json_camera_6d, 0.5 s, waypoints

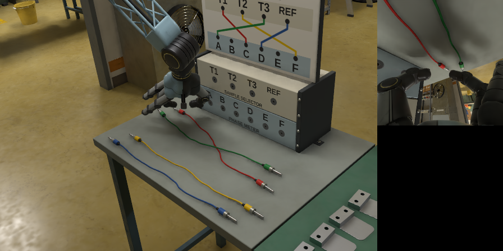R -18 -67 1415, 2 50 87, -100 2 1, 39, tips 0 -32 158, 30 125 157, 0 30 160, -30 125 157. Camera 735, -10 -85 -52
{"arm": {"position": [-0.018, -0.067, 1.415], "rotation": [0.013, 0.865, -0.501, -1.000, 0.019, 0.007], "gripper": 0.039, "thumb": [0.000, -0.032, 0.158], "index": [0.030, 0.125, 0.157], "middle": [0.000, 0.030, 0.160], "ring": [-0.030, 0.125, 0.157]}}

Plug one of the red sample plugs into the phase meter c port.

{"arm": {"position": [-0.010, -0.036, 1.449], "rotation": [0.026, 0.873, -0.487, -1.000, 0.031, 0.001], "gripper": 0.039, "thumb": [0.000, -0.032, 0.158], "index": [0.030, 0.125, 0.157], "middle": [0.000, 0.030, 0.160], "ring": [-0.030, 0.125, 0.157]}}
